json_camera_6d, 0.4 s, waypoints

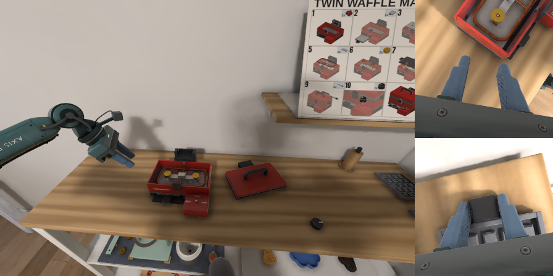R 807 284 474, 56 70 45, -8 58 -81, 35. L -262 73 529, 47 62 64, 32 55 -77, 36. Base. Head 4 36. Camera 523, 0 -81 -58
{"right": {"position": [0.807, 0.284, 0.474], "rotation": [0.825, -0.416, -0.383, -0.082, 0.582, -0.809], "gripper": 0.035}, "left": {"position": [-0.262, 0.073, 0.529], "rotation": [0.824, -0.563, -0.058, 0.322, 0.550, -0.770], "gripper": 0.036}, "base": [0.000, 0.000, 0.000], "head": [0.073, 0.621]}

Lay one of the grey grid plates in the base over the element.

{"right": {"position": [0.806, 0.282, 0.474], "rotation": [0.825, -0.416, -0.382, -0.081, 0.582, -0.809], "gripper": 0.000}, "left": {"position": [-0.262, 0.073, 0.529], "rotation": [0.824, -0.563, -0.058, 0.322, 0.551, -0.770], "gripper": 0.036}, "base": [0.000, 0.000, 0.000], "head": [0.073, 0.624]}
